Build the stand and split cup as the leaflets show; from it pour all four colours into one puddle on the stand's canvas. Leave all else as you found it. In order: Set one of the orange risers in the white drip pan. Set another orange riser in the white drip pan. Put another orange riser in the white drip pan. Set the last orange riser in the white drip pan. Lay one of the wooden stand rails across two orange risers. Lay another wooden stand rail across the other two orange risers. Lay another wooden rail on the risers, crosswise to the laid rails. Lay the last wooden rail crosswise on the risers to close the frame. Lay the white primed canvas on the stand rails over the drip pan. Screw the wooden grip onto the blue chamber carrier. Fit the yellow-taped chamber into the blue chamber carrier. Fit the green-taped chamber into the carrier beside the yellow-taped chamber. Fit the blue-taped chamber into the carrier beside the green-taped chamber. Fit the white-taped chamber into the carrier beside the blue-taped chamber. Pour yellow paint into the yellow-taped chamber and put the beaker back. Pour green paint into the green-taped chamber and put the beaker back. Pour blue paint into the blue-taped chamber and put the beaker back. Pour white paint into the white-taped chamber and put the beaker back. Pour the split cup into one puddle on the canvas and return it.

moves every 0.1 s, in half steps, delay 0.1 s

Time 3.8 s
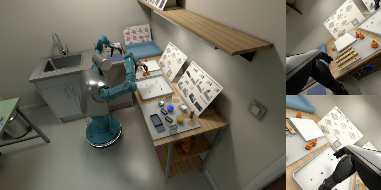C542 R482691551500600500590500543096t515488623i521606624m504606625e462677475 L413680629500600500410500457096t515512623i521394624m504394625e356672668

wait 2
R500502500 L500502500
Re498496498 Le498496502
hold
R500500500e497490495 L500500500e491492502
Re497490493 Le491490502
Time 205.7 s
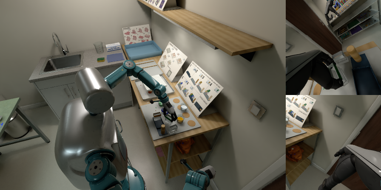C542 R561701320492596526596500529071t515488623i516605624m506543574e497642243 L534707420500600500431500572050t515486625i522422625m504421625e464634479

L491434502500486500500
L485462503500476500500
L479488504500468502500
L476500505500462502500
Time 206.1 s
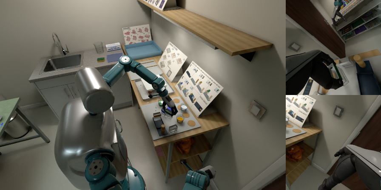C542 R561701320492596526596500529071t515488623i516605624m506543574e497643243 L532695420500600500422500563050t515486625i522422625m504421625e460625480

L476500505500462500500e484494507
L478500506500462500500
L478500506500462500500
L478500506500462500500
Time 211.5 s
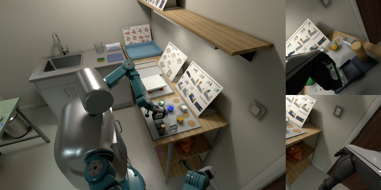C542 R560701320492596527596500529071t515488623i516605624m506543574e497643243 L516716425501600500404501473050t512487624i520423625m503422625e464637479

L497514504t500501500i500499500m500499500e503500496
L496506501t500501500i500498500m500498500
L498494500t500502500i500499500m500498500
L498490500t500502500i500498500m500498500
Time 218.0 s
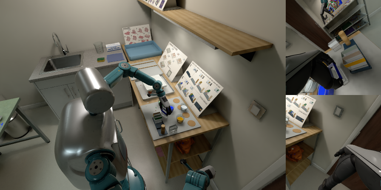C542 R561701320492596526596500529071t515488623i516605624m506543574e497643243 L529717441500600500440500580050t515485624i521421625m504420625e455643486

hold
L500478500
L500452500
L502424500
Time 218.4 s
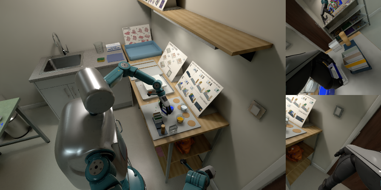C542 R561701320492596526596500529071t515488623i516605624m506543574e497643243 L529712441500600500440500580050t515485624i521421625m504420625e454642486

L500410498500498500500
L497418493500490500500e483458505
L493444486500480500500e483460505
L490472480500470500500e484462501
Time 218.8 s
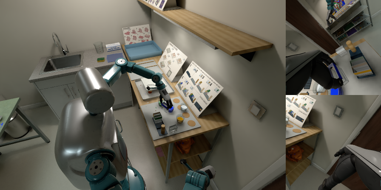C542 R561701320492596526596500529071t515488623i516605624m506543574e497643243 L528697440500600500435500576050t515485624i521421625m504420625e450634487

L487490475500464500500
L485498474500460500500
L485500472498460500500e492478498
L487500473498458500500e498494500
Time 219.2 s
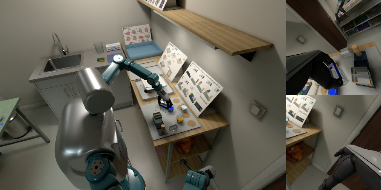C542 R561701320492596526596500529071t515488623i516605624m506543574e497643243 L526695434500600500417500555050t515485624i521421625m504420625e448627487

L487500473500458502500
L487500473500458502500
L487500473500460500500
L487500473500458500500
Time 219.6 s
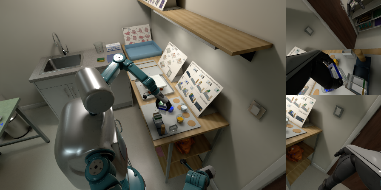C542 R561701320492596526596500529071t515488623i516605624m506543574e497643243 L523695429500600500404499529050t515485624i521421625m504420625e450627486

L487500473498458500500
L487500475498458500500
L487498473500460500500
L487500473500460500500e541484472
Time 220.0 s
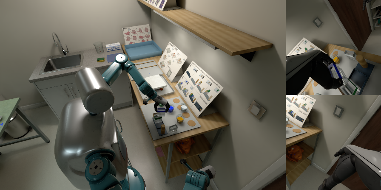C542 R561701320492596526596500529071t515488623i516605624m506543574e497643243 L520695423500600500400500500050t515485624i521421625m504420625e456626482

L487504473500460500500
L488516479500468500500
L493530486500478500500
L495552493500488500500
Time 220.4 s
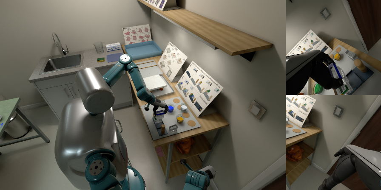C542 R561701320492596526596500529071t515488623i516605624m506543574e497643243 L518698419500600500403500477050t515485624i521421625m504420625e464626477

L498566498
L500558500
L500540500
L500520500
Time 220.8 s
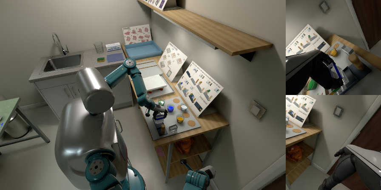C542 R561701320492596526596500529071t515488623i516605624m506543574e497643243 L518710419500600500403500475050t515485624i521421625m504420625e468633476

hold
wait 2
Lt503466491i500519497
hold
Lt502466491
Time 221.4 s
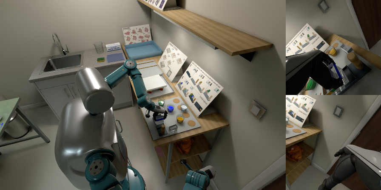C542 R561701320492596526596500529071t515488623i516605624m506543574e497643243 L518710419500600500403500475050t516485624i521420625m504420625e468634476

Lt501466491
Lt500466491
hold
hold
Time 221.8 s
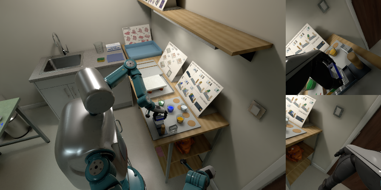C542 R561701320492596526596500529071t515488623i516605624m506543574e497643243 L518710419500600500403500475050t514485624i521420625m504420625e468634476

hold
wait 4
L498506502500498500500e503498496
L497510504500496500500
L497514504500496500500
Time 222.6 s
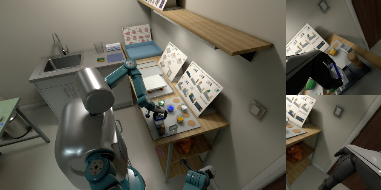C542 R561701320492596526596500529071t515488623i516605624m506543574e497643243 L517711419500600500403500474050t514485624i521420625m504420625e468634475

L499518504
L499518504
L499516504
L499510504
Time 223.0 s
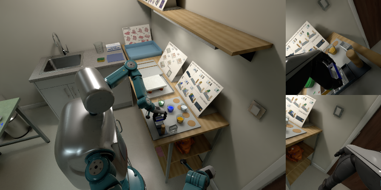C542 R561701320492596526596500529071t515488623i516605624m506543574e497643243 L517714420500600500404500473050t514485624i521420625m504420625e469636475

hold
hold
L500508500
L500516500
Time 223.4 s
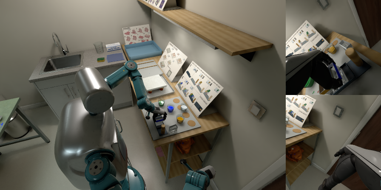C542 R561701320492596526596500529071t515488623i516605624m506543574e497643243 L517716420500600500404500473050t514485624i521420625m504420625e469637476

L500522502
L500530502
L499536504
L497540504
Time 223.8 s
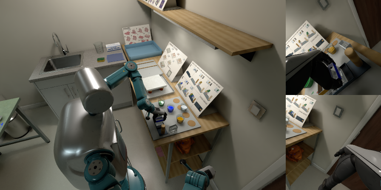C542 R561701320492596527596500529071t515488623i516605624m506543574e497643243 L517716419501600500404501473050t513486624i521421625m504421625e469638475

L497540504
hold
hold
L497530504t505473495i500513498m500510498e507508493
L497522504t502491500i500505500m500503500
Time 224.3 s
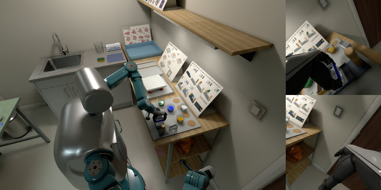C542 R560701320492596527596500529071t515488623i516605624m506543574e497643243 L517717419502600500404501473050t513486624i521422625m504421624e469638475

L497516504t500501500i500499500m500499500
L495508503i500498500
L496500501t499501500i500498500m500498500
L498494500t499502500i500498500m500498500
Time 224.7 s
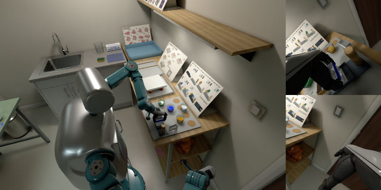C542 R561701320492596526596500529071t515488623i516605624m506543574e497643243 L517717420500600500404500473054t513489624i521420625m503419624e469637475

L498494500t500506500i500495500m500494500
Lt501504500i500495500
L500500500t502502500m501497501
hold
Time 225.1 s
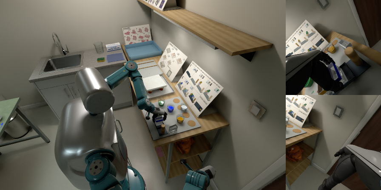C542 R561701320492596526596500529071t515488623i516605624m506543574e497643243 L517716420500600500404500473063t513493624i521415625m503414624e469637475

hold
L500482500
L500462500
L505442497
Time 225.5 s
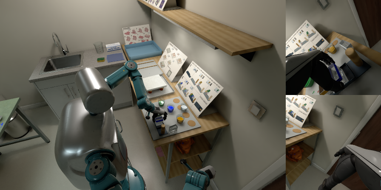C542 R561701320492596526596500529071t515488623i516605624m506543574e497643243 L517713420500600500404500473064t514493624i521414625m504414625e468635476

L510436492e497458495
L532450474500498500500e520464471
L554474456500496500500e544478454
L571494443500496500500
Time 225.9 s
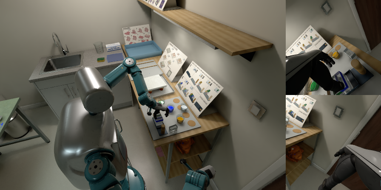C542 R561701320492596526596500529071t515488623i516605624m506543574e497643243 L523703415500600500404500472064t514493624i521414625m504414625e472628471

L577502442500496500500
L568504447500496500500
L554504456500496500500
L539502469
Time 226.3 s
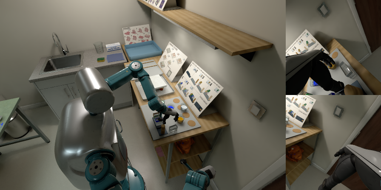C542 R561701320492596526596500529071t515488623i516605624m506543574e497643243 L537703404499600500405499469064t514493624i521414625m504414625e482630458

L526502481
hold
L503500496
L500500500e501494496
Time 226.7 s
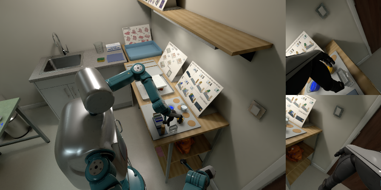C542 R561701320492596526596500529071t515488623i516605624m506543574e497643243 L540704401499600500405500469064t514493624i521414625m504414625e484631455

hold
hold
hold
hold
L500520500500496500500
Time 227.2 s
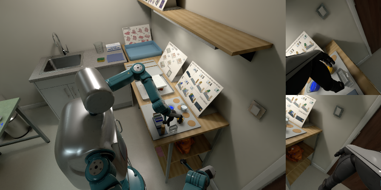C542 R561701320492596526596500529071t515488623i516605624m506543574e497643243 L540704401500600500405500469064t514493624i521414625m504414625e484630455

L502540502500492500500
L502552502500492500500
L502548500
L500540500
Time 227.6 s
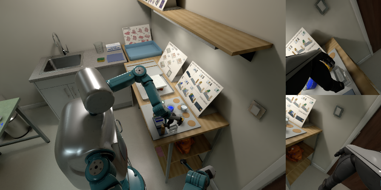C542 R561701320492596526596500529071t515488623i516605624m506543574e497643243 L541713402500600500407500464064t514493624i521414625m504414625e486636453

L498532500
L498518500e503506495
L500506500
hold
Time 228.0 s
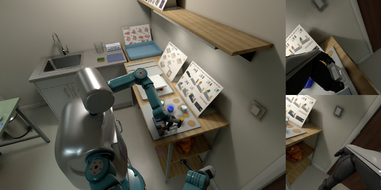C542 R561701320492596526596500529071t515488623i516605624m506543574e497643243 L540717402500600500407500464064t514493624i521414625m504414625e487638453

hold
Lt501493500i500506500m500505500
hold
Lm500505500
Lt500495500i500505500m500505500
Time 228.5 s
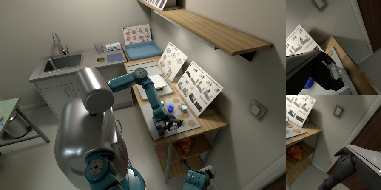C542 R561701320492596526596500529071t515488623i516605624m506543574e497643243 L540717402500600500407500464054t515488624i521419625m504419625e487638453

Lt500501500i500500501m500502500
Lt501488499i500507499m500503499
Lt502474496i500515498m500507498
Lt503464491i499522495m500511497
Lt502466492
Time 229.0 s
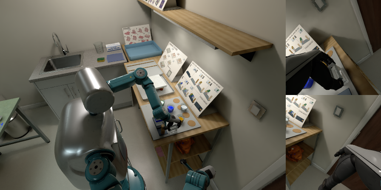C542 R561701320492596526596500529071t515488623i516605624m506543574e497643243 L540717402500600500407500464050t515486624i521421625m504420625e487638453

Lt502465491i499523495m500513497
Lt502466491
hold
hold
L500478500
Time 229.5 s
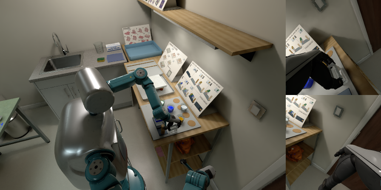C542 R561701320492596526596500529071t515488623i516605624m506543574e497643243 L540717402500600500407500464050t515485624i520421625m504420625e487638453

L500454500
L500426500
L498410502e486444507
L491404504e479440512
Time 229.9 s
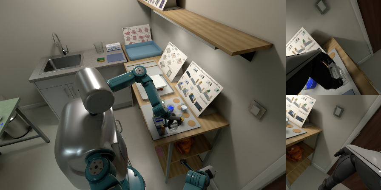C542 R561701320492596526596500529071t515488623i516605624m506543574e497643243 L540706402500600500407500464050t515485624i520421625m504420625e484630454

L477412512500502500500e470444525
L448444526500508500500
L420478541500512500500
L411502545500512502500
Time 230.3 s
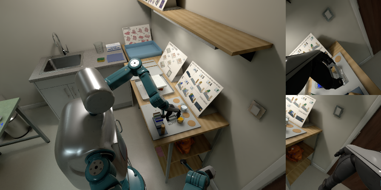C542 R561701320492596527596500529071t515488623i516605624m506543574e497643243 L533691405500600500405500468050t515485624i520421625m504420625e476622463

L420516541500512502500
L450538526e472518537
L477558512e497526514
Re504494503 L493572503e517534497
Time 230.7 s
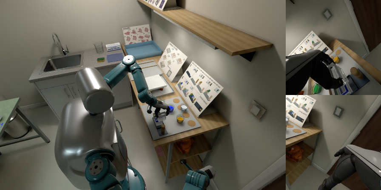C542 R561701320492596526596500529071t515488623i516605624m506543574e497643243 L519696413500600500403500474050t515485624i520421625m504420625e470626472

L500572500
L500556500
L500540500
L500520500
